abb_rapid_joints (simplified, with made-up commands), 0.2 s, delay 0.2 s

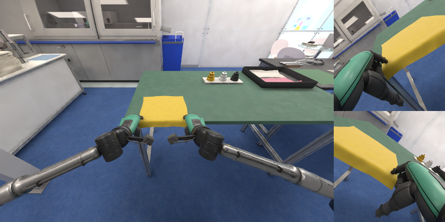R joints 54 48 -65 128 1 -73 77, 530 -87 -10, 39 9 -92, 92 -1 39, 66, tips 15 -8 124, 15 103 125, 7 44 74, -10 40 66, -21 39 59. L joints 44 53 -55 130 2 -68 72, 527 121 -10, 39 -10 -91, -92 0 -39, 66, tips 15 8 124, 15 -103 124, 6 -43 74, -10 -40 66, -21 -39 60. Torso joints 166. Base. Head 0 28. Camera 190 0 396, 75 0 -66, 0 -100 0
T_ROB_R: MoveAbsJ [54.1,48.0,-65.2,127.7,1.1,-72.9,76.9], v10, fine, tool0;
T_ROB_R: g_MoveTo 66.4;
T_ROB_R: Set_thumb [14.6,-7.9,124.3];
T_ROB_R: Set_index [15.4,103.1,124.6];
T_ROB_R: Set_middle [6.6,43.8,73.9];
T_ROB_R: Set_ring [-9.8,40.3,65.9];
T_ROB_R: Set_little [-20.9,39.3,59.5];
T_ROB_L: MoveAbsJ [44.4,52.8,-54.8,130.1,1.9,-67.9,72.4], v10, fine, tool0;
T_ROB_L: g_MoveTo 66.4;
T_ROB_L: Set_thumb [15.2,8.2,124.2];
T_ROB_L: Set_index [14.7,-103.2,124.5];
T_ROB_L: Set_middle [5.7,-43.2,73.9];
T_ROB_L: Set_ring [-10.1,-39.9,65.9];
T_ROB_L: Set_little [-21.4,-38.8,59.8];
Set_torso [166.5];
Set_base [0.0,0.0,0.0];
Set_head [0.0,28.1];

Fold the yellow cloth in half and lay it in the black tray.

T_ROB_R: MoveAbsJ [54.4,48.0,-64.9,128.2,2.6,-73.8,76.3], v30, fine, tool0;
T_ROB_R: g_MoveTo 58.3;
T_ROB_R: Set_thumb [15.1,-5.4,124.3];
T_ROB_R: Set_index [15.3,91.2,127.1];
T_ROB_R: Set_middle [6.5,43.8,73.3];
T_ROB_R: Set_ring [-9.9,40.3,65.7];
T_ROB_R: Set_little [-20.6,39.3,59.5];
T_ROB_L: MoveAbsJ [44.7,53.0,-54.6,130.8,3.6,-68.9,71.9], v30, fine, tool0;
T_ROB_L: g_MoveTo 56.7;
T_ROB_L: Set_thumb [15.2,5.8,124.4];
T_ROB_L: Set_index [15.4,-90.2,127.2];
T_ROB_L: Set_middle [5.7,-43.1,73.9];
T_ROB_L: Set_ring [-10.1,-40.3,65.8];
T_ROB_L: Set_little [-20.5,-39.3,59.4];
